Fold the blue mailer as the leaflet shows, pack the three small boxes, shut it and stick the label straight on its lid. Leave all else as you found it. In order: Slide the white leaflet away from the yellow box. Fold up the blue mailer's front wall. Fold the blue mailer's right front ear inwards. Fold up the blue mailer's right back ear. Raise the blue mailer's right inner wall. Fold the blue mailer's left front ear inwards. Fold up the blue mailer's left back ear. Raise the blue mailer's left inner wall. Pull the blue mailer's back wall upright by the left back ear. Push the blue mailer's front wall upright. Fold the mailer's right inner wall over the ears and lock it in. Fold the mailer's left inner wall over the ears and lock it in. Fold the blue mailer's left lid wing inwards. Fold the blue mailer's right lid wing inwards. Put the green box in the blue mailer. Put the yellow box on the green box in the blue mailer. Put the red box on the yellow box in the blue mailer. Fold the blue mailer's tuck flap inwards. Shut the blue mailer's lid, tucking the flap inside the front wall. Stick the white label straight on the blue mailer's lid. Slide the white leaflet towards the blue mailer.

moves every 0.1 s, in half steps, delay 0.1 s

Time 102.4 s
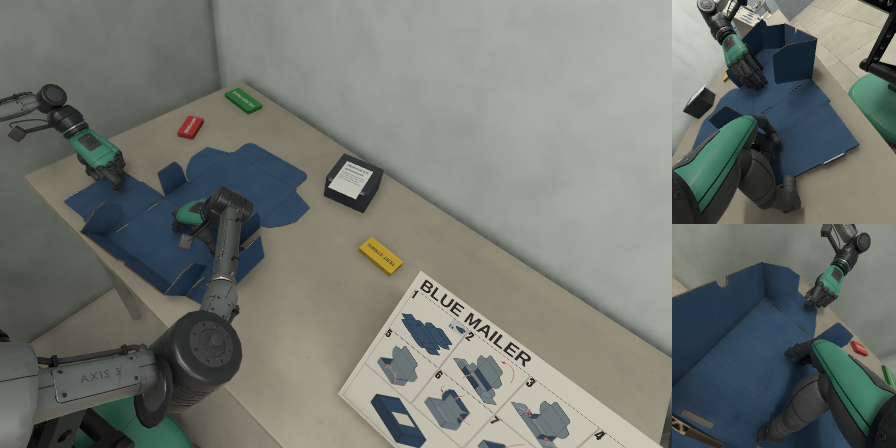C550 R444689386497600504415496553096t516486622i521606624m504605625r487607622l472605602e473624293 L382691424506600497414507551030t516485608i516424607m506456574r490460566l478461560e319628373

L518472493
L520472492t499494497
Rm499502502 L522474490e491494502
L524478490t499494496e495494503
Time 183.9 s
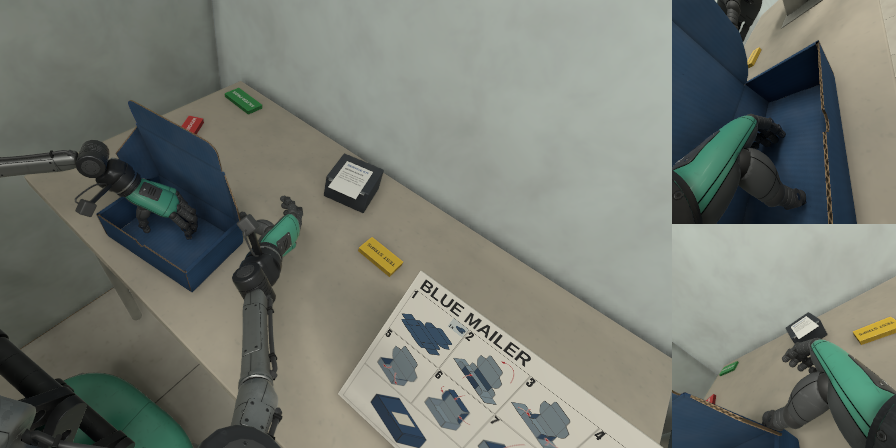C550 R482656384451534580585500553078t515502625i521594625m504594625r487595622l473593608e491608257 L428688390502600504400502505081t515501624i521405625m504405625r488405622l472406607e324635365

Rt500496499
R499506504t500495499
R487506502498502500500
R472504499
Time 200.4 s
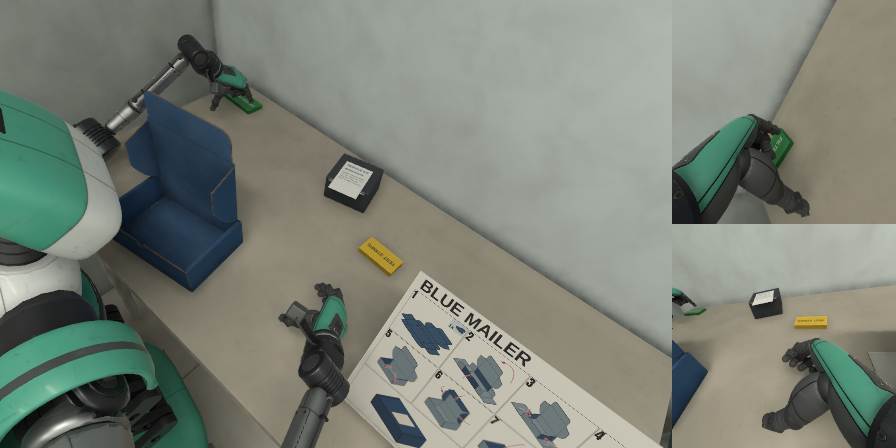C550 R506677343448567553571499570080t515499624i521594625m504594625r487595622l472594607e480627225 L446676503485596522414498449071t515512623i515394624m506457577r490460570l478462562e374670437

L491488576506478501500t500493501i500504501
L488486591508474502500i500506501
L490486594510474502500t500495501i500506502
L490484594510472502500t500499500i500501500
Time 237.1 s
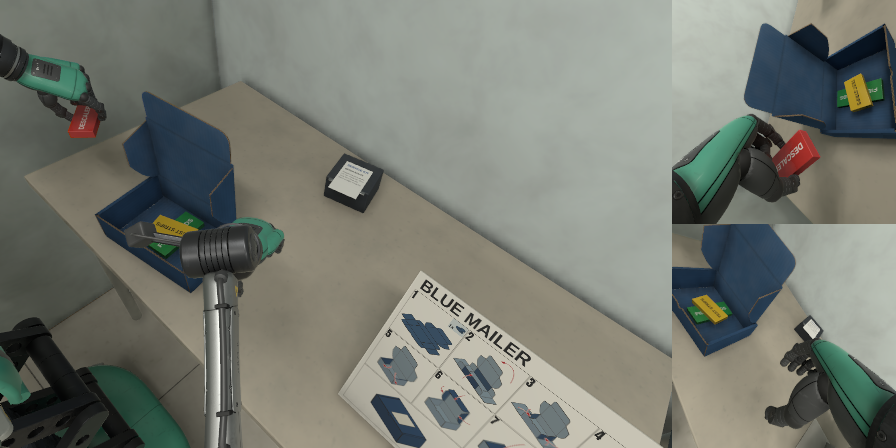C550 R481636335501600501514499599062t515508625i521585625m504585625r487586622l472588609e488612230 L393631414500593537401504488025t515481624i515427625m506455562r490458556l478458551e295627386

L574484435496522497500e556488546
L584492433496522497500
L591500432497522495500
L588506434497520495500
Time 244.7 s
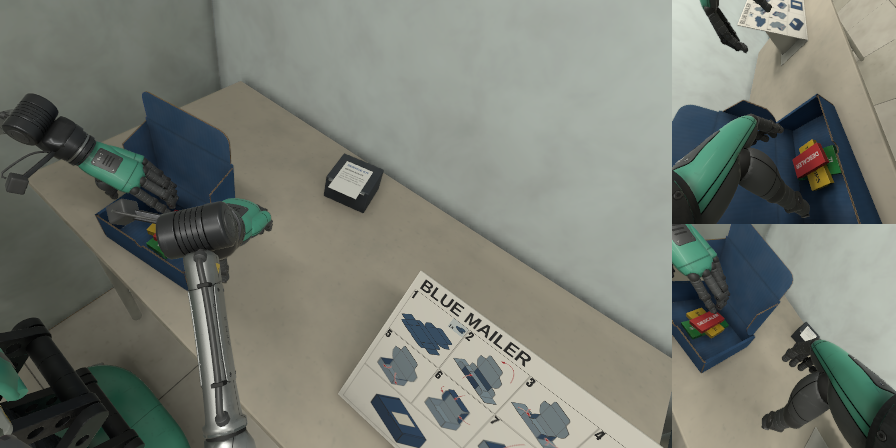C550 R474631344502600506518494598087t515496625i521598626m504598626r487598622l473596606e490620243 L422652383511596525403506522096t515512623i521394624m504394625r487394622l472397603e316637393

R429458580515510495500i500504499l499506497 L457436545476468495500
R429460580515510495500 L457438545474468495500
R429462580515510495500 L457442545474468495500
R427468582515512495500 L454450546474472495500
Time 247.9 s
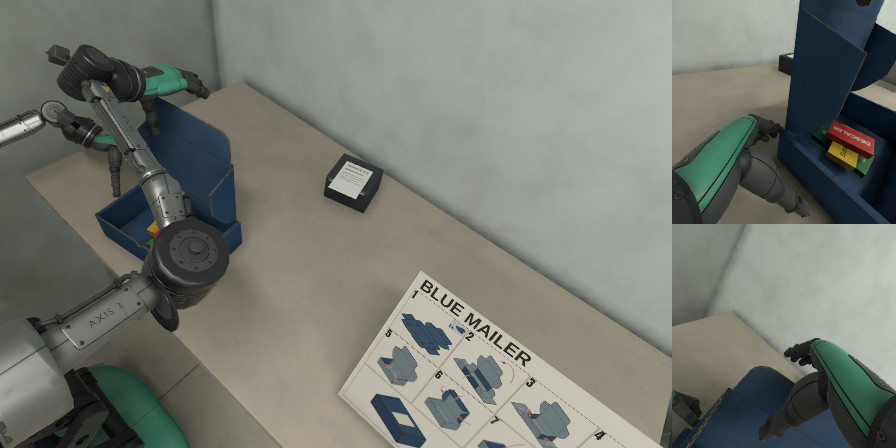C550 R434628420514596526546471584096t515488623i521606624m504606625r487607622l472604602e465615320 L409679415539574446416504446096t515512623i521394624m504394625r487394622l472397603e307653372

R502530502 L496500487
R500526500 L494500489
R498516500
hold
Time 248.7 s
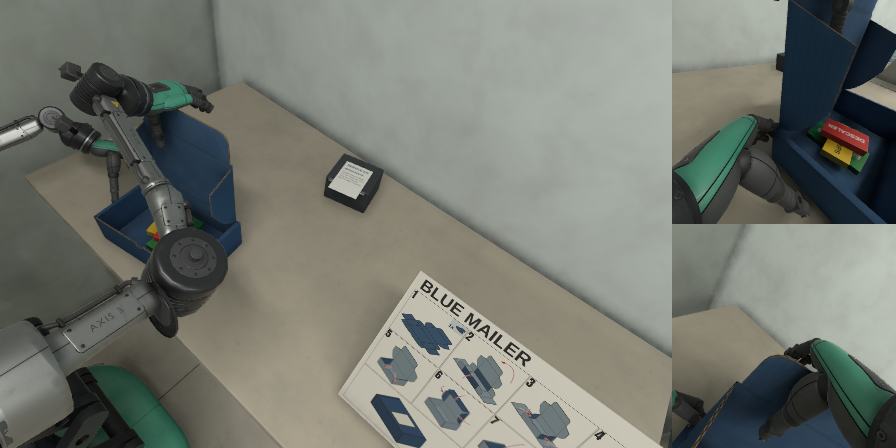C550 R434635420513596524546472584096t515488623i521606624m504606625r487607622l472604602e465618320 L408680413539574446416504445096t515513623i522395624m504394625r487394622l472397603e306653371

hold
R500502498
R500504500
R500504500
R500502500
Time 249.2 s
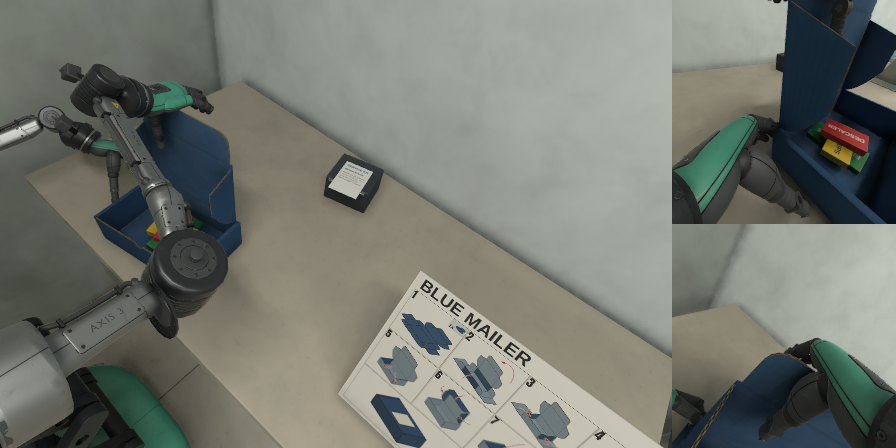C550 R434635420513596524546472584096t515488623i521606624m504606625r487607622l472604602e465618319 L408679413539574446416504445096t515513623i522395624m504394625r487394622l472397603e306653371

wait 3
R500502500
R500506500
hold
hold
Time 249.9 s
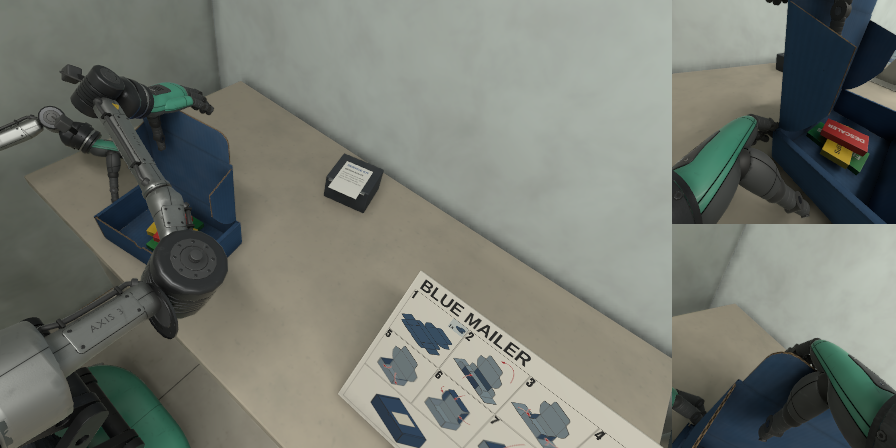C550 R434636420514596524546472584096t515488623i521606624m504606625r487607622l472604602e465618319 L408679413539574446416504445096t515513623i522395624m504394625r487394622l472397603e306653371

hold
R491504484504500499500
R481504470509500498500
R477506461513500494500
R475508459516500493500e518516479
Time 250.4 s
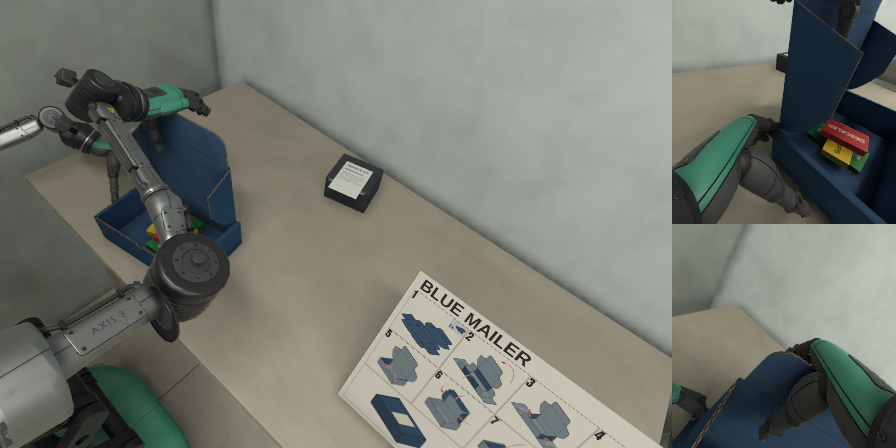C550 R432636417515595527545469583096t515488623i521606624m504606625r487607622l472604602e466620317 L408679413539574446416504445096t515513623i522395624m504394625r487394622l472397603e306653371

R475514461520500490500e519516477
R477520463525500487500
R480528466532502484500
R481536472534500482500
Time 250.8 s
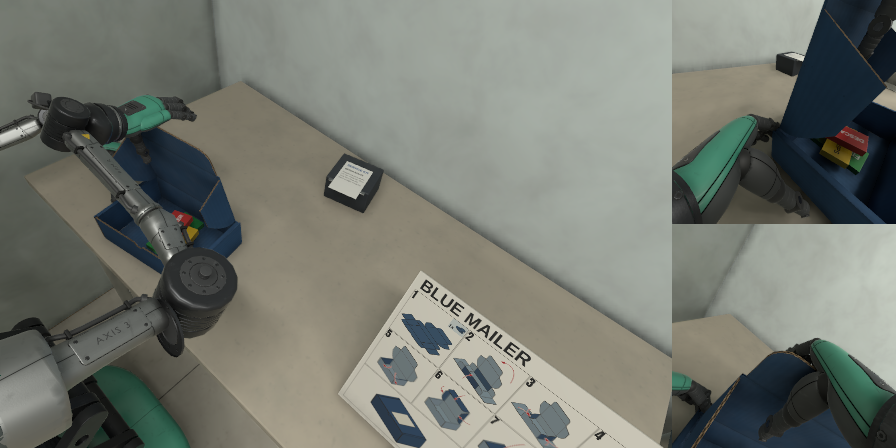C550 R428636410522590539543456579096t515488623i521606624m504606625r487607622l471604602e469622314 L408679413539574446416504445096t515513623i522395624m504394625r487394622l472397603e306653371

R485546481536500483500
R492554490538500483500
R498550500538500483500e501528484
R499538504538500481500e498518491
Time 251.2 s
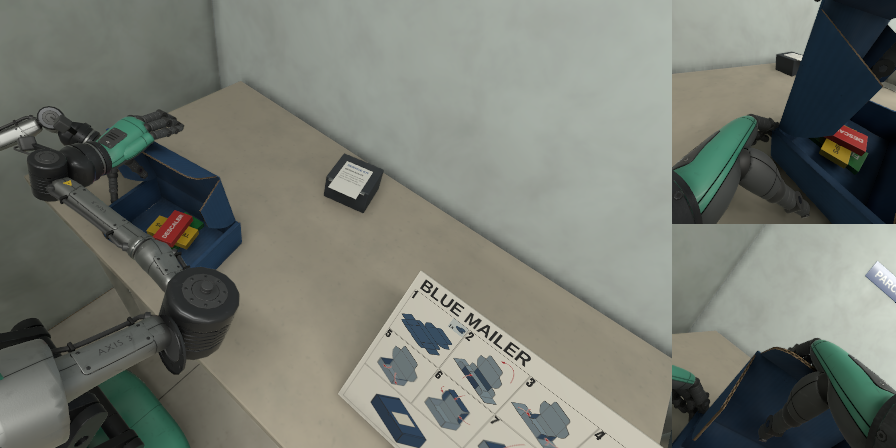C550 R426641405532575557536434566096t515488623i521606624m504606625r487607622l471604602e470628310 L408679413539574446416504445096t515513623i522394624m504394625r487394622l472397603e306653371

R501530506536500481500
R503526507534498484500
R501516506522498490500
hold
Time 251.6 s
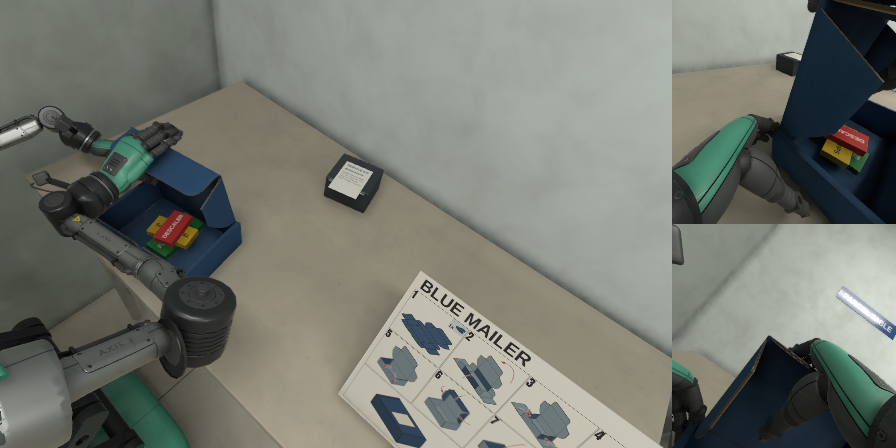C550 R426646407540555573527417549096t515488623i521606624m504606625r487607622l471604602e469631309 L408679413539574446416504445096t515513623i522394624m504394625r487394622l472397603e306653371

hold
hold
R495472495488500508500t500506502m500499500r500499500l500499500
R492442486475500513500t500511502m500494500r500493500l501495503e513474507
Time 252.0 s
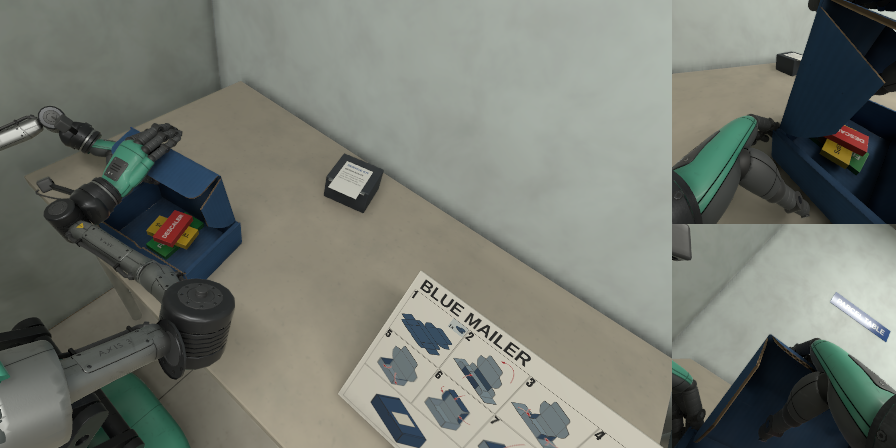C550 R426647407541552575525415546096t515488623i521607624m504606625r487607622l472604602e469631309 L408679413539574446416504445096t515513623i522394624m504394625r487394622l472397603e306653371

R488422479468500516500t500515501m500488500r500488500l501492504e513466509
R488430477468500516500t500511500m500488500r500489500e508470512
R487444475470498519500t500509499m500488500r500489500l500502499e502476511
R485460473470496517500t500510500m500488500r500489500
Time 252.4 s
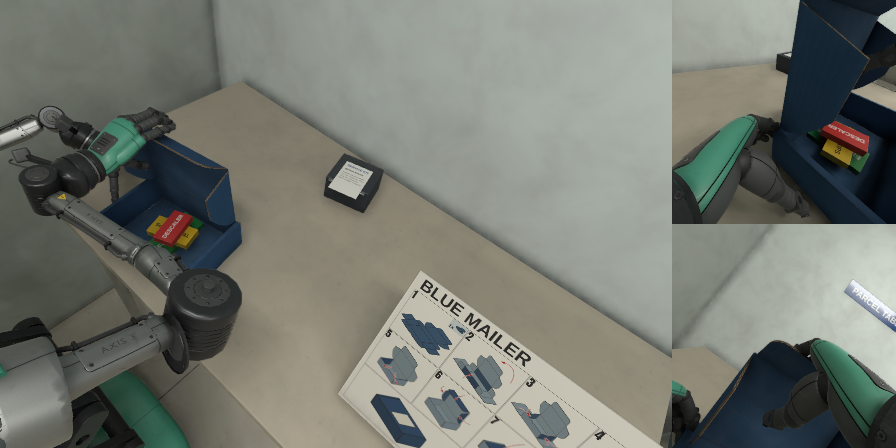C550 R424633403534571562534430563081t515504625i521606624m504593625r487594622l473596606e471625311 L408679413539574446416504445096t515513623i522394624m504394625r487394622l472397603e306653371

R483472470470496517500t500506500m500489500r500489500
R483478470471496515500t500505500m500495500r500495500
R485480475471496515500t500503500i500498501m499500500r500505500
R489474482471496515500t501513498i499492502m500499499
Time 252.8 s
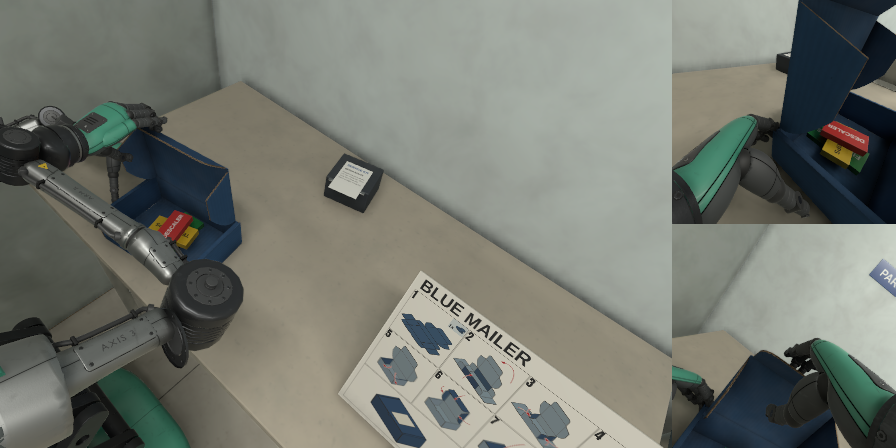C550 R420629396523586546539448576067t515512624i521606624m504583626r487583622l472601604e470624313 L408679413539574446416504445096t515513623i522394624m504394625r487394622l472397603e306653371

R493466495471496515500t502525496i499486504m500494499l500499500e485476524
R497456507471498515500t503533491i499481503m500489498r500499500l500499501e486456530
R500448520471500515500t502524493i500483502m500490499r500495500l500501500e486438532
R504448531471500515500t500508497i500488499m500495499r500493500l500503499e486428530
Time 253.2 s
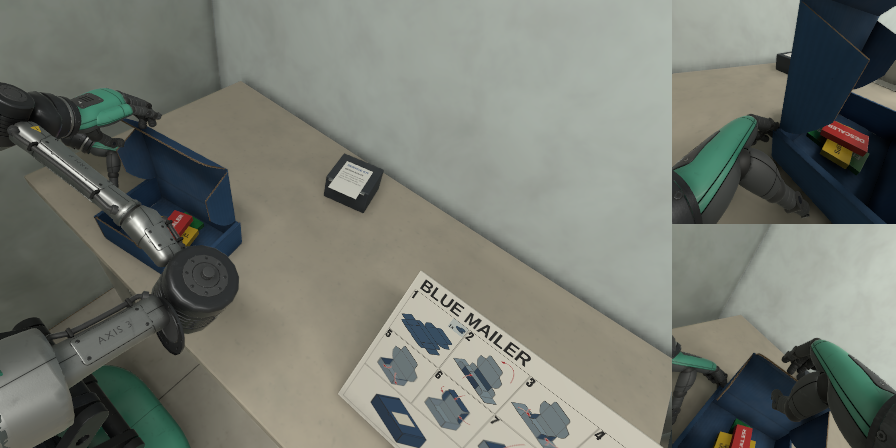C550 R419623395514594530541467585033t517536620i520591628m504577624r487589622l472600604e468619316 L408679413539574446416504445096t515513623i522394624m504394625r487394622l472397603e306653371

R513460549473498513500t497469507i501498498m500507502r500494500l500482505e489424524
R523474561477498512500i501501498e488428520
R519486547488500508500i500501498e491452513
R508494520i500499499m500502500
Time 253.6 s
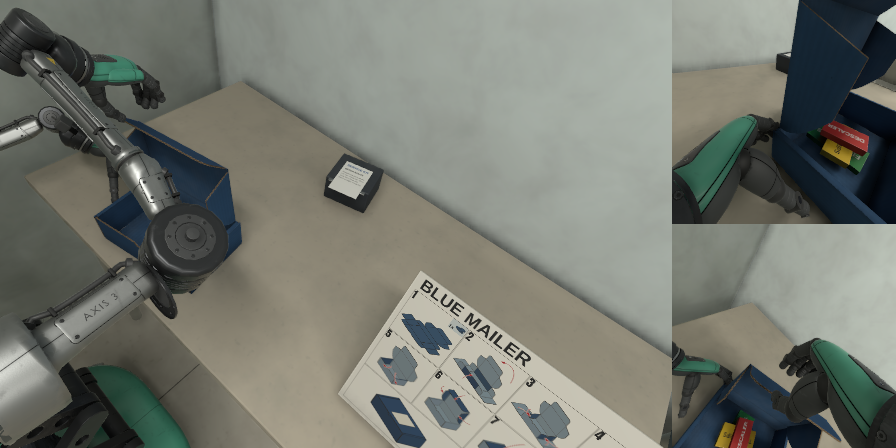C550 R421615404505599510543489590047t515518624i521581626m504579626r487581622l472585609e465602322 L408679413539574446416504445096t515513623i522394624m504394625r487394622l472397603e306653371

R502502502
hold
hold
hold
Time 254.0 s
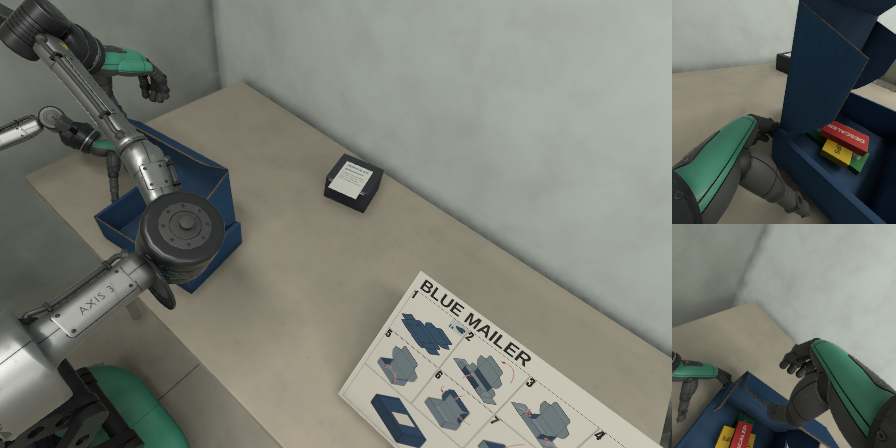C550 R422615405504599510543489590051t515514624i521580625m504580625r487581622l472583609e465602322 L408679413539574446416504445096t515513623i522394624m504394625r487394622l472397603e306653371

hold
hold
R502500500
hold
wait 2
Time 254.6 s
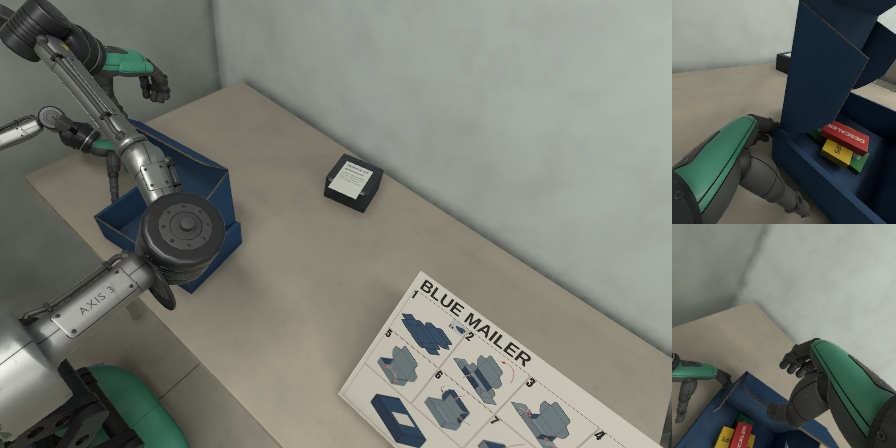C550 R422615406504599510543489590051t515514624i521580625m504580625r487581622l472583609e465602322 L408679413539574446416504445096t515513623i522394624m504394625r487394622l472397603e306653371

hold
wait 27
R512510523498496502500 L497500495500498500500
R523520541496494501500 L494500491500496500500
R523530541496494501500 L496500491
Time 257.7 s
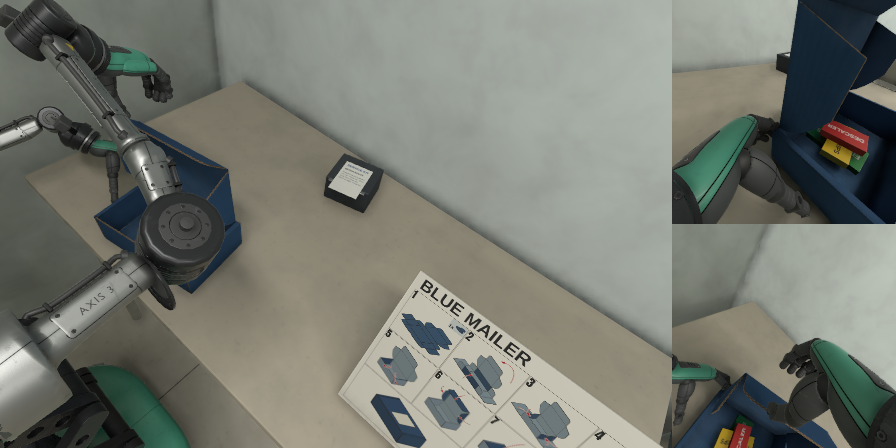C550 R423616408504600509542490590051t515514624i521580625m504580625r487581622l472583609e465603322 L408679412540574446417504445096t515513623i522394624m504394625r487394622l472397603e306653371

R512532523498496502500e500498502
R496530499498498502500e512492492 Li499501501
R488526479e516496489
R481526464 Li499501500
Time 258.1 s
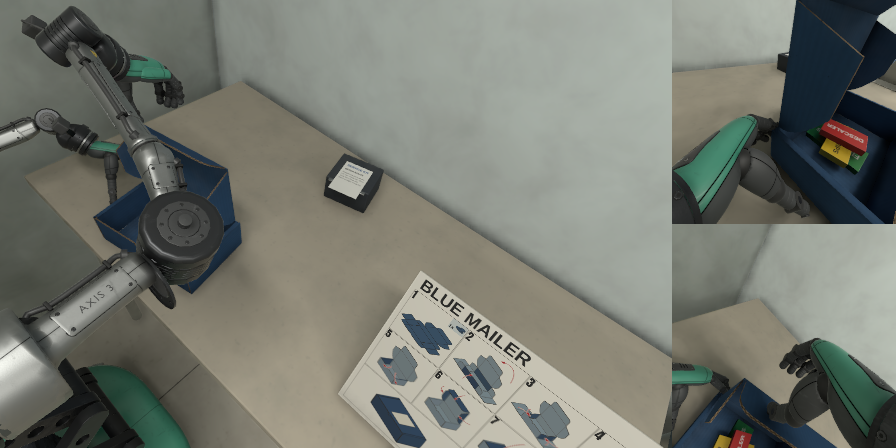C550 R424623411503600507540493592051t515514624i521580625m504580625r487581622l472583609e466602322 L407679412540574446417504444096t515513623i521394624m504394625r487394622l472397603e304653370

R477528459
R477530459
R477534463498500502500t500499500 Li501499500
R480540466496500501500
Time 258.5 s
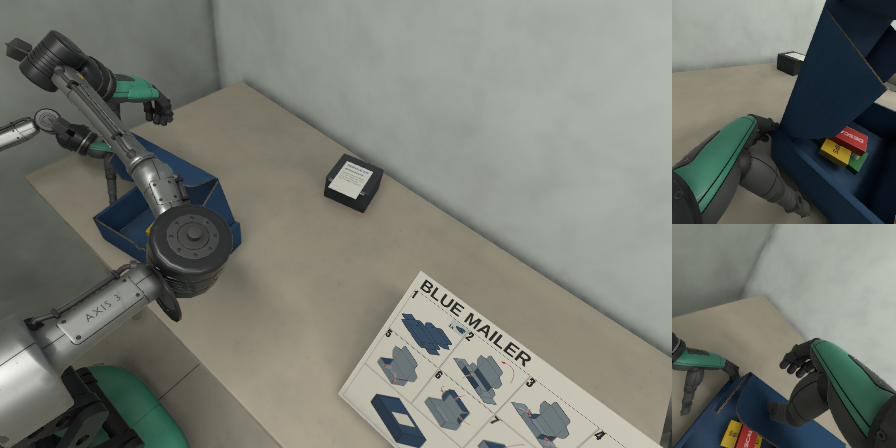C550 R420628404503600507540493592051t515514624i521580625m504580625r487581622l472583609e468606320 L407679412540574446417504444096t515513623i520395624m504394625r487394622l472397603e304653370

R482544468493500503500t501498500
R483548472496500501500
R485550475500500500500
R488554479507500495500
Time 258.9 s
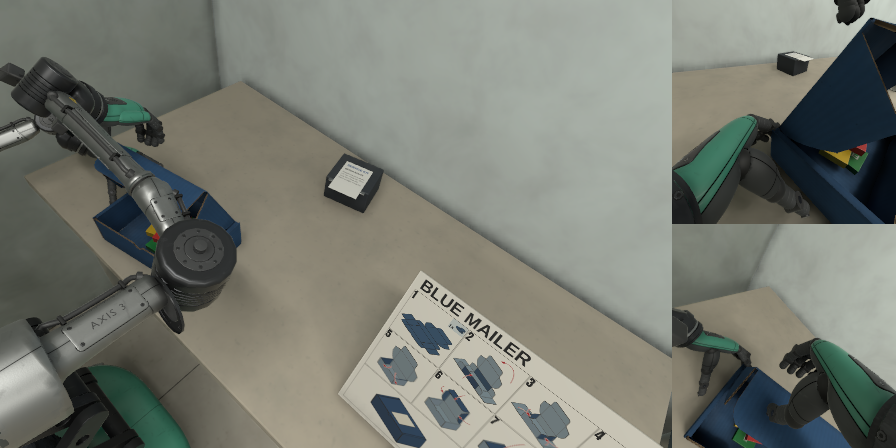C550 R417636397501600504540496592054t514512624i521580625m504580625r487581622l472583609e469610318 L407679412540574446417504444096t515513623i521394624m504394625r487394622l472397603e304653370

R490552480511500494500e511522484
R494536489509502496500t502504501e508512489
R498518498 Li499501500
Rt502507501
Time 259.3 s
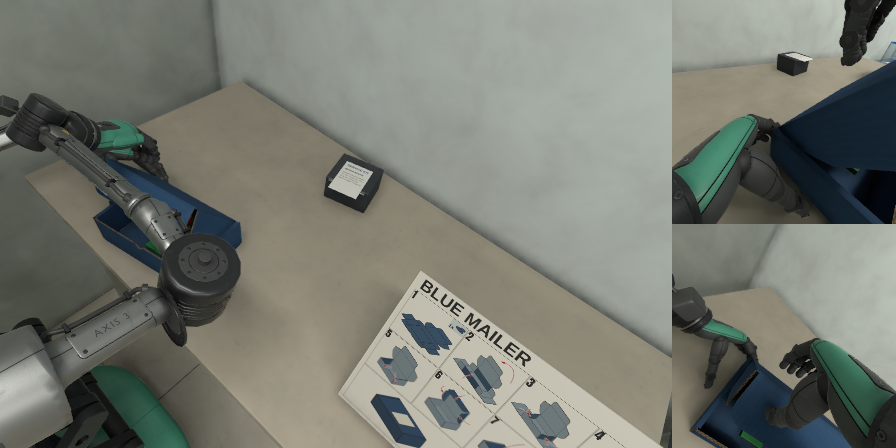C550 R415644394504600509540490591058t515507625i521580625m504580625r487581622l472583609e471615316 L407679411540574447417504444096t515513623i521394624m504394625r487394622l472397603e304653370

Rt502509500
Rt502510500
R504504503502500498500
Rt501510500 Li501502501
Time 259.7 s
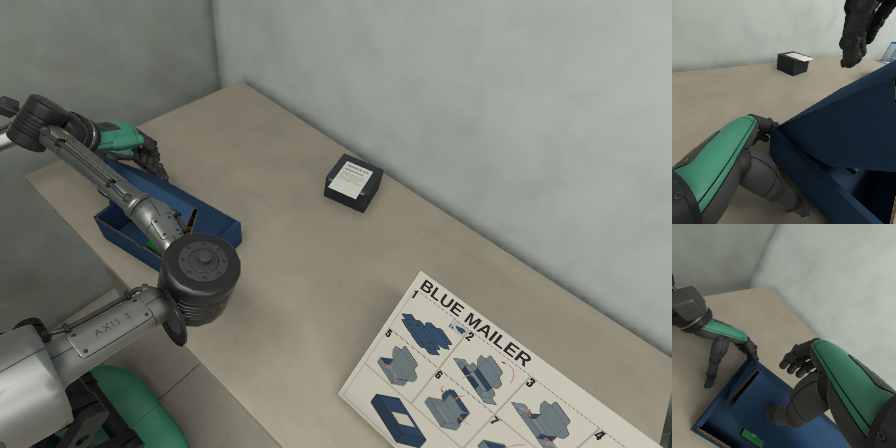C550 R415644394504600509540490591055t515510625i521580625m504580625r487581622l472583609e470615316 L407679412540574446417504444096t515513623i520393623m504394625r487394622l472397603e304653370

Li501503501
Rt501509499 Li501505501
Li501506502
Li501508503
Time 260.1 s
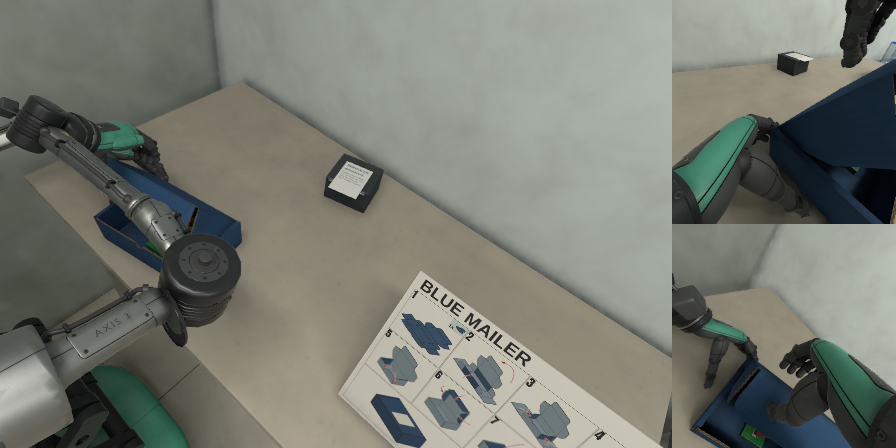C550 R415644394504599509540490591051t515515624i521580625m504580625r487581622l472583609e471615316 L407679412540574446417504444096t515513623i521394624m504394625r487394622l472397603e304653370

Li501510503
R500510502504500499500 L498500500
R495524495511500494500t501504500
R494536491518498491500 Li500509502
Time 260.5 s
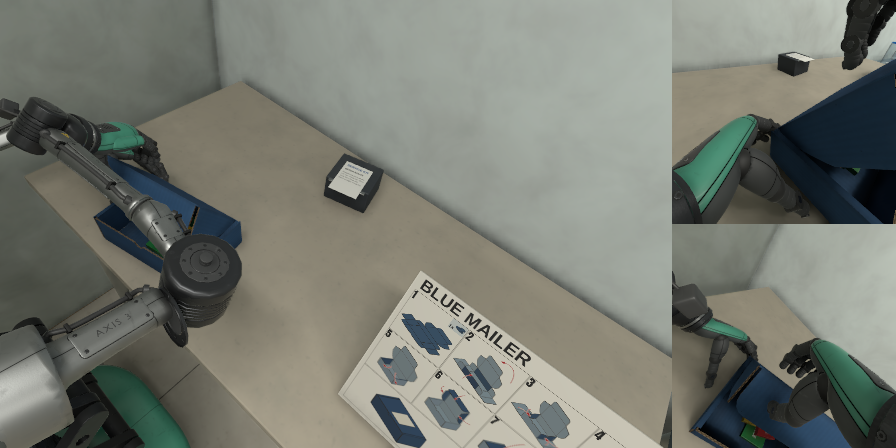C550 R415645394504599511540488591050t515516624i521580625m504580625r487581622l472583609e471615315 L407679412540574447418504444096t515513623i521397625m504394625r487394622l472397603e305653370

R492542488520500490500t502503500
R492542488522500490500 Li500510503
R492542486525500488500 Li500512503
R494542487527500489500
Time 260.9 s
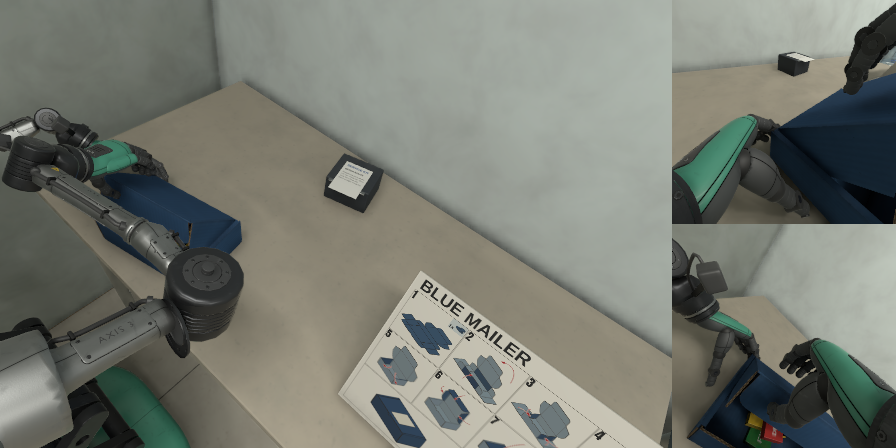C550 R413653391511596526538471588050t516515624i521580625m504580625r487581622l472583609e472620312 L407679412540574447418504444096t515513623i521400626m504394625r487394622l472397603e304653370

R492542486527500489500t501503501 Li501509502
R492540486527500489500e497518493 Li501507501
R493542484524500490500t501501501e495516495
R492540486516500493500t500502500
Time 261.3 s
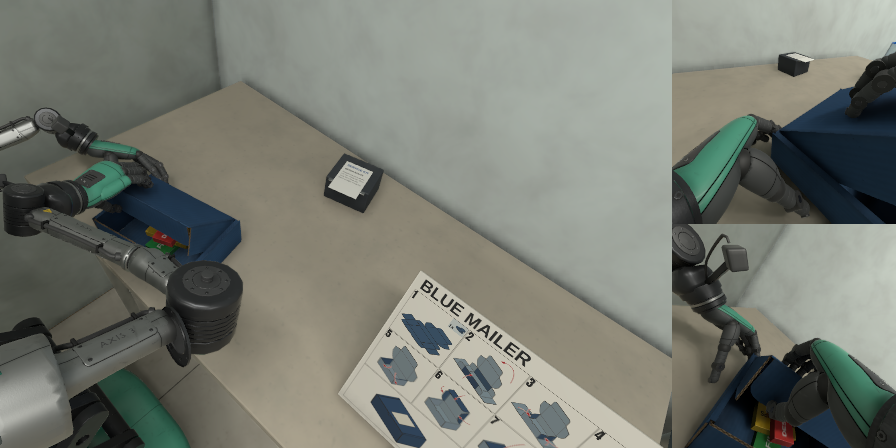C550 R411659388517590541535456583050t516515625i521580625m504580625r487581622l472583609e472623311 L407679412541574447418505444096t515513623i521401626m504394625r487394622l472397603e304653370

R494536489t500502500 Li500508502
R496530491496500501500t500502500 Li500507501
R497524493482500507500t500503499 Li500508502
R498518498471500511500t500503499i500499500m500499500r500498500l501498500 Li500507501
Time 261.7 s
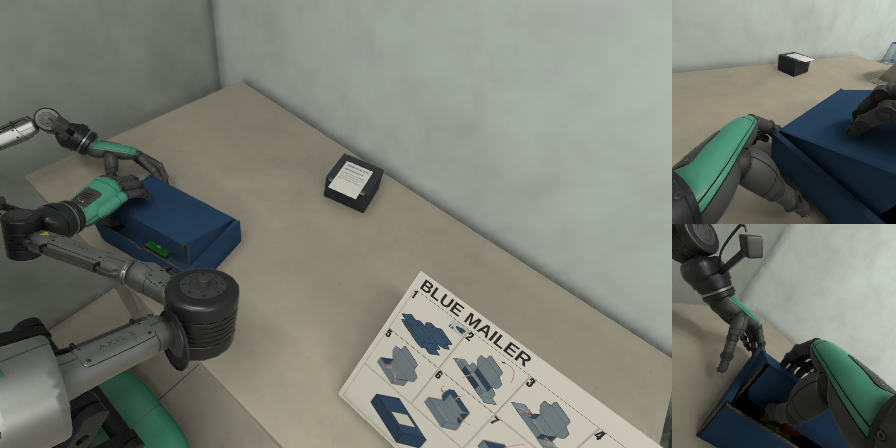C550 R410666386518588543535453581055t516512625i521582625m504582625r487581622l472583609e471626310 L407679412541574447418505444096t515513623i521401626m504394625r487394622l472397603e304653370

R500514500465502514500t500509499i500497500m500498500r500495500l501495500 Li500508502
R500514500464500515500t500511499e499496504 Li501507501
R500516498464500515500t500510499i500497500m500497500
R498520498467500514500
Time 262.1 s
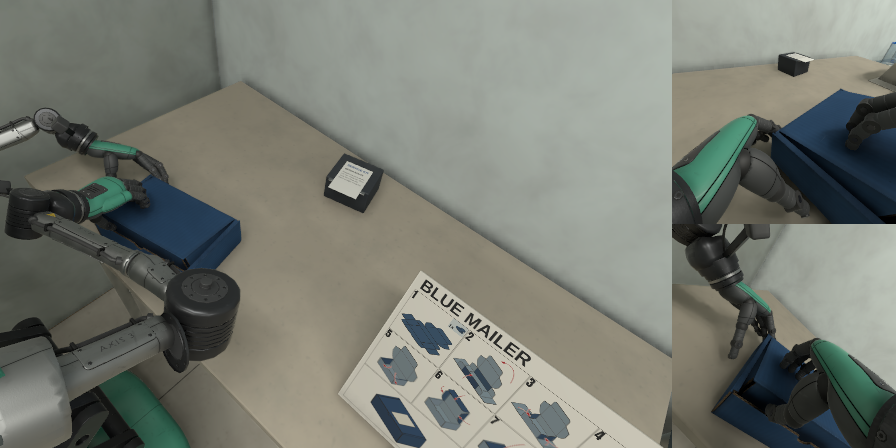C550 R409668384510597524538475589056t516511624i521581625m504583625r487577622l473578609e471627310 L407679412541574447418505443096t515513623i521401626m504394625r487394622l472397603e304653370

R498524498471500513500t500511499i500495500m500495500
R498520498480500508500t500513499 Li500507502
Rt500514499i500494500
R500510500494500501500t500508500i500496500r500499500l500499500
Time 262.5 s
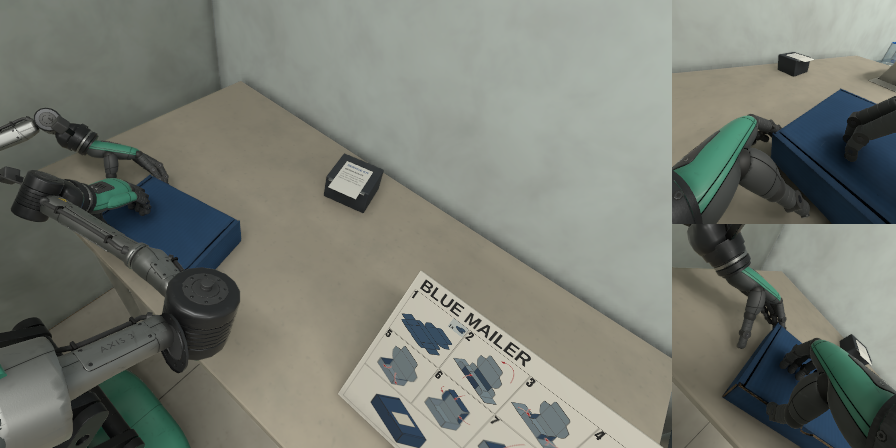C550 R408670383503600508539491592049t515516624i521580626m504581625r487576622l473578609e470627311 L407679412541574447418505444096t515513623i521401626m504394625r487394622l472397603e304653370

Rt500507500i500495500m500496500r500498500l500498500
Rt501508499i500494499 Li500506501
R502506498t501505500i500495500m500498500 L500502498
R506484489t501503500i500497500 L498502508i500505501
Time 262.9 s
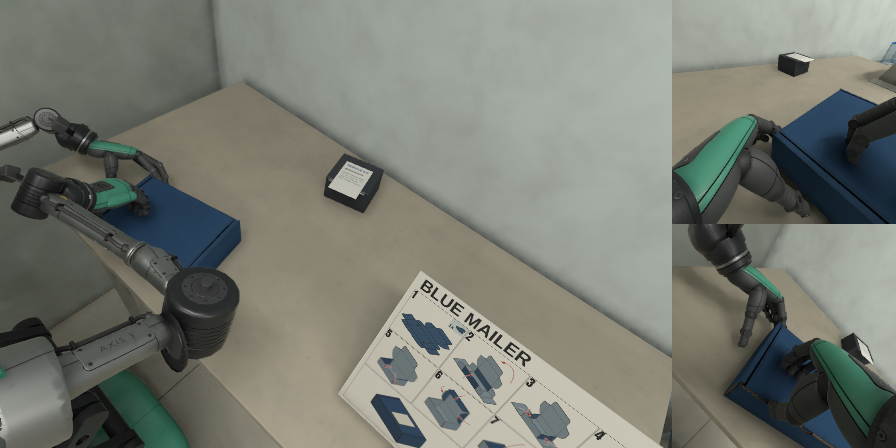C550 R408670383503600507539493592045t515518624i521577625m504578625r487575622l473576609e470627311 L407679412541574447418505444096t515513623i521402626m504394625r487394622l472397603e304653370

R510458478t500501500i500500499 L496500520
R512434470t499495500i500502500m500501500r500505500l500505500e522472490 L491490525500498500500i500503500
R510434467t499494500i500504500m500503500r500506500l500506500e520470494 L485476524i500493498
R506456479l500505500 L483468515i500489497
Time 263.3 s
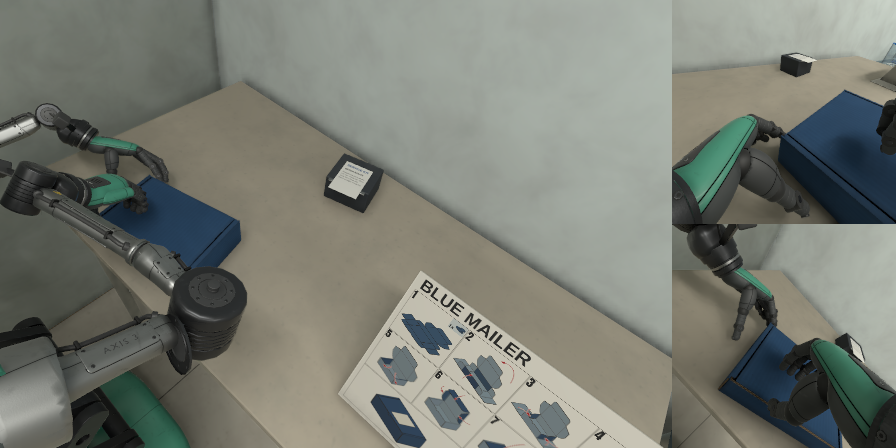C550 R410660377503600507539493592048t515516624i521579625m504579625r487578622l473581609e474623309 L406677416541574447418504443096t515513623i521405626m504394625r487394622l472397603e305652371

L489478506i500490498
L496492501
hold
hold
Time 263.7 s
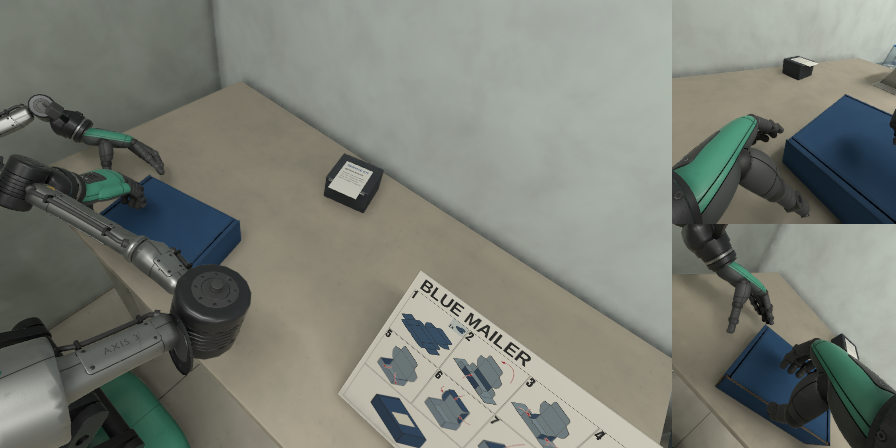C550 R411658376503600506539493592051t515514624i521580625m504580625r487580622l473583609e474622309 L404675417541574447418504443096t515512623i521394624m504394625r487394622l472397603e304651372

R500498498 L485470501
R498498498 L471440503
R498496498 L460422505
L463430503
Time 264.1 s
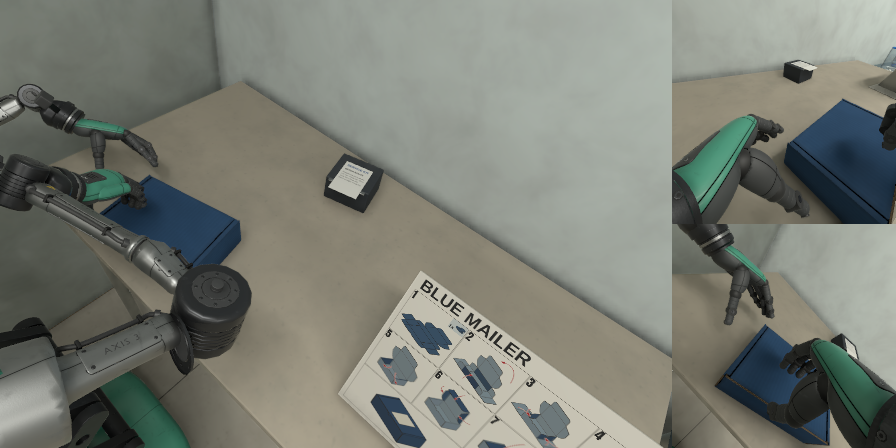C550 R410658376503600506539493592051t515514624i521580625m504580625r487580622l473583609e474622309 L399665418541574447418505443096t515512623i521395624m504394625r487394622l472397603e300648373

L475454501
hold
L500498500
hold
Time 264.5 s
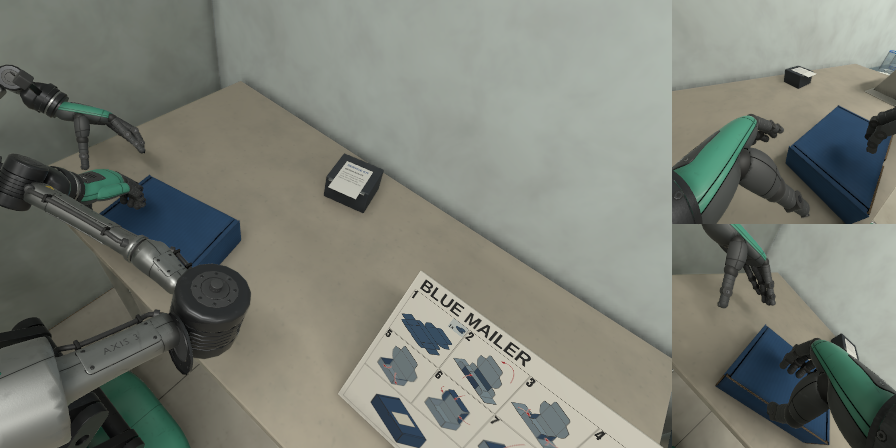C550 R410658376503600506539493592051t515514624i521580625m504580625r487580622l473583609e474622309 L396660418541574447418504443096t515512623i521395624m504394625r487394622l472397603e298646373

hold
L500500500
hold
R498498498
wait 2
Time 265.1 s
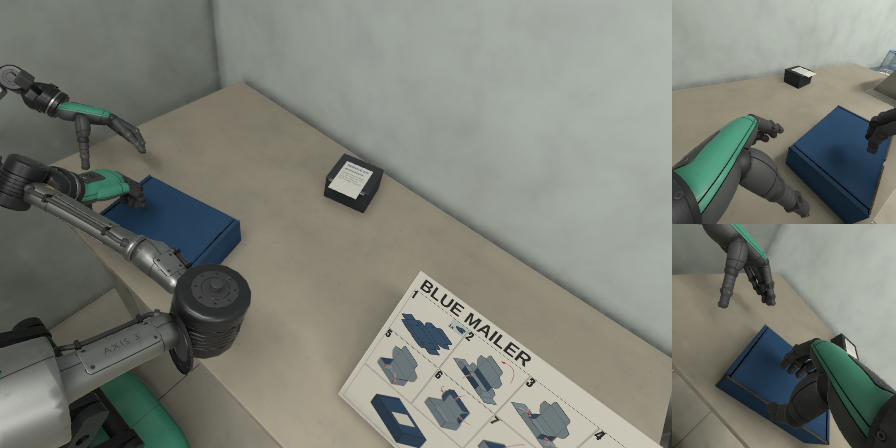C550 R410658376503600506539493592051t515514624i521580625m504580625r487580622l473583609e474622309 L396660418541574447418504443096t515512623i521395624m504394625r487394622l472397603e298646373

hold
B499497503
B498487512
B496473526
B495459539
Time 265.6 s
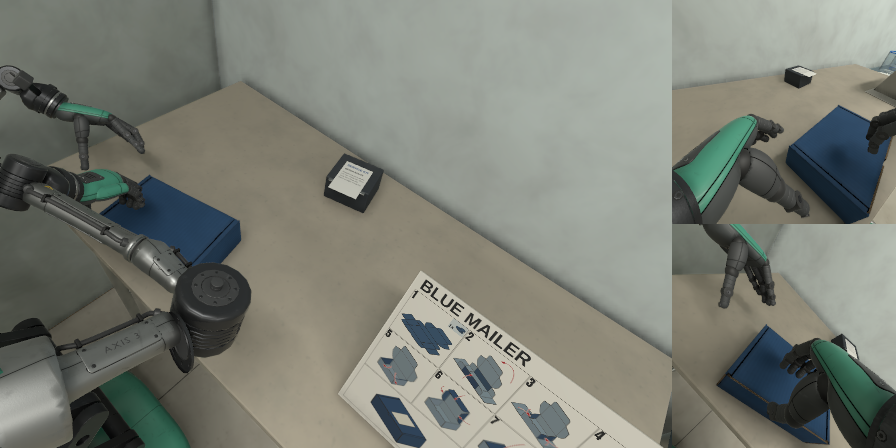C550 R410658375503600506538493592051t515514624i521580625m504580625r487580622l473583609e475622309 L395660418542574447419504442096t515512623i521395624m504394625r487394622l472397603e298646371

B494450547
B494446550
B494447550
B495454545
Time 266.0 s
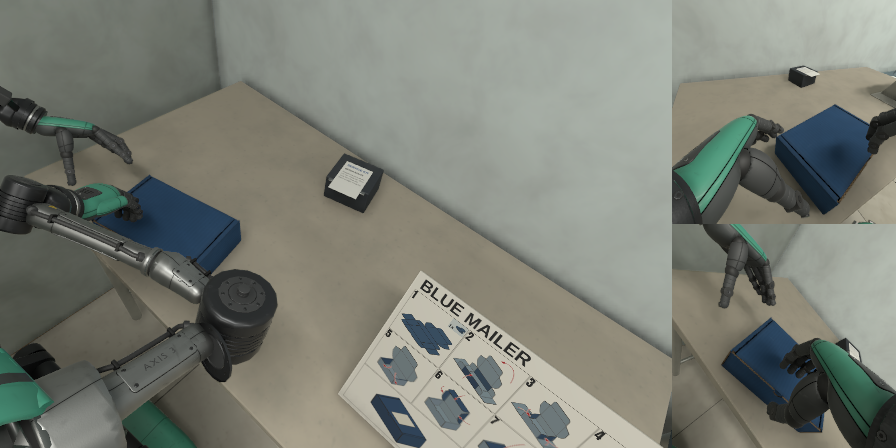C550 R413657363502600507525493597051t515514624i521580625m504580625r487580622l473583609e488622307 L393659403548574454427504431096t515512623i521395624m504394625r487394622l472397603e303646341

B496464535
B497478521
hold
hold
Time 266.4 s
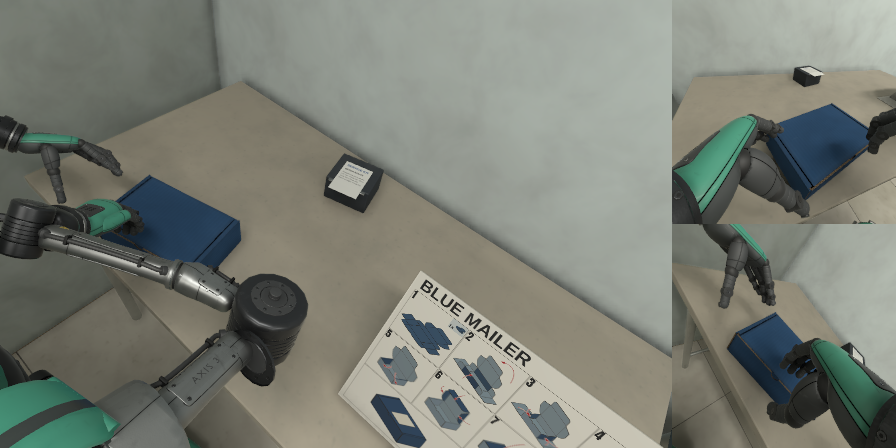C550 R416658357501600507517493598051t515514624i521580625m504580625r487580622l473583609e493622307 L392659395552575458434504425096t515512623i521395624m504394625r487394622l472397603e307646329

hold
hold
hold
hold
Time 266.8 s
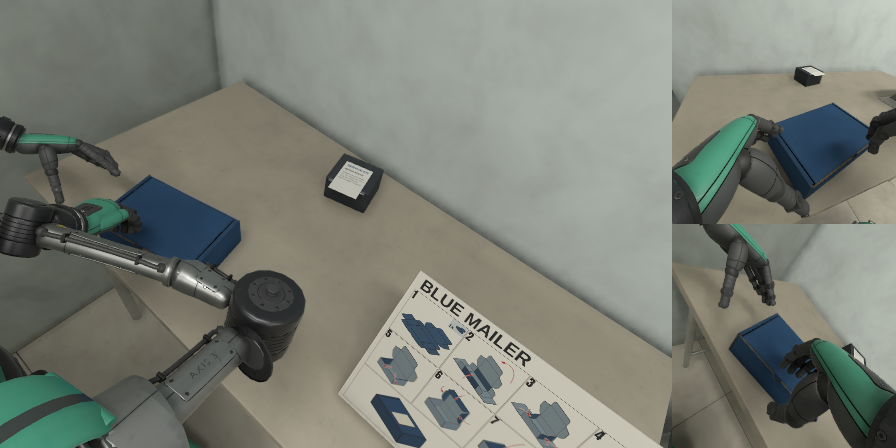C550 R415658357501600507517493598051t515514624i521580625m504580625r487580622l473583609e493622307 L391660395552574458434504425096t515512623i521395624m504394625r487394622l472397603e307646329

hold
hold
hold
hold
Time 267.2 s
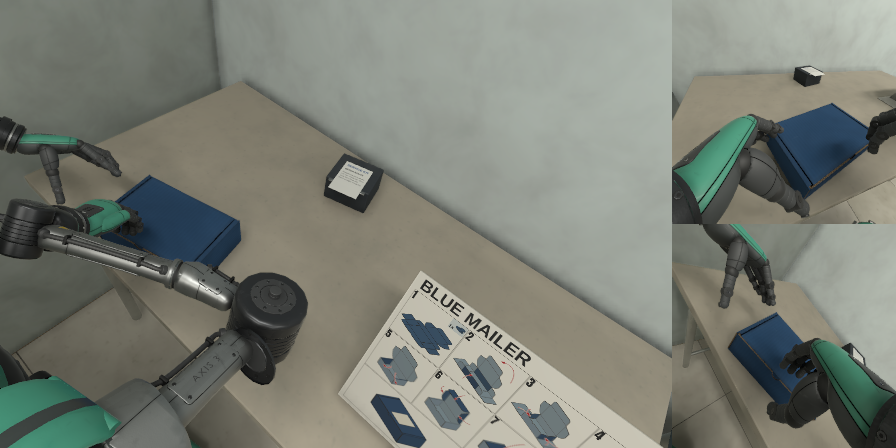C550 R415658357501600507517493598051t515514624i521580625m504580625r487580622l473583609e493622307 L392660395552574458434504425096t515512623i521395624m504394625r487394622l472397603e307646328

hold
Rt500498501i500503501m500501501
Rt500491501i501510501m501507501r500492498l500496500
Rt500482500i502519500m501515501r501472483l503476495
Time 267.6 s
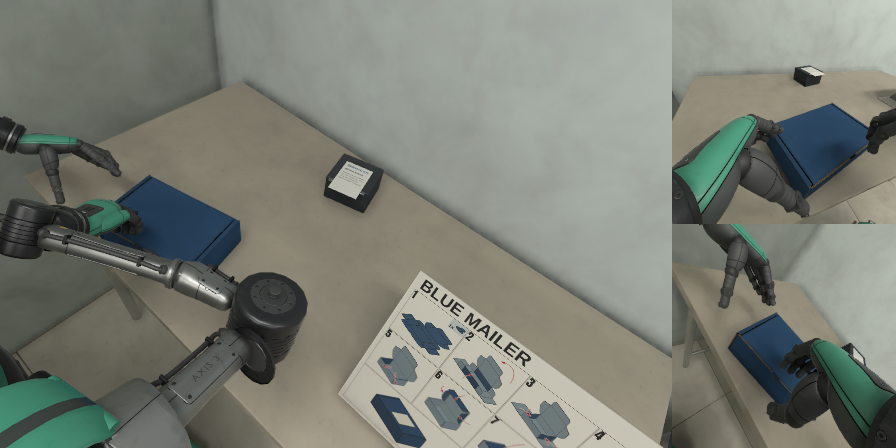C550 R415658357501600507517493598053t515513624i521581626m504581625r487580622l473583609e493622307 L392660395552574458434504425096t515512623i521395624m504394625r487394622l472397603e307646328

Rt501479499i502519499m502521500r502461458l506461479
Rt501483498i502511499m502518499r502473452l506465458
Ri501506498r502490469l503484461
Rt500497499r501499489l500497475
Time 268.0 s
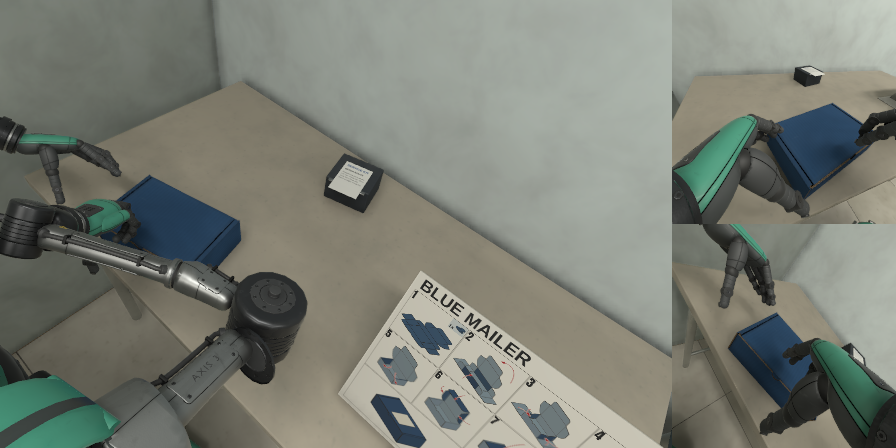C550 R415658357501600507517493598096t515489623i524603625m506604626r490540575l479539576e493622307 L392660395552574458434504425096t515512623i521395624m504394625r487394622l472397603e307646328

Rr500500498l500500491
R502500500t499506501i500501500m500499500r500501496l500500496
R532502514507502495500t500512502i500495500m500493500
R571506532516504489500t500516501i500491500m500488500
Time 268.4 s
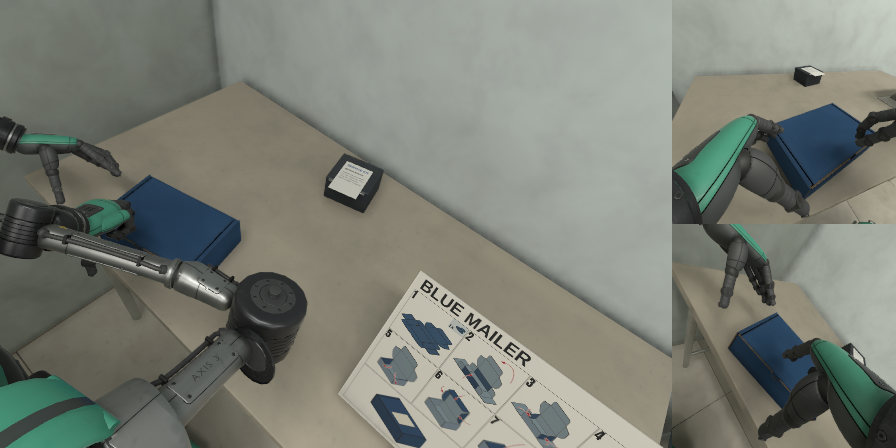C550 R415658357501600507517493598096t515489623i523602626m506606625r490540569l479539561e493622307 L391660395552574458434504425096t515512623i521395624m504394625r487394622l472397603e307646328

R598508543521506486500t500513500i500490499m500488500
R603508547523506486500t500510500i500491500m500488500e555484458
R603508547523508486500t500511500i500489500m500488500e551484457
R603508548523508484500t500514500i500488500m500488500e545486458
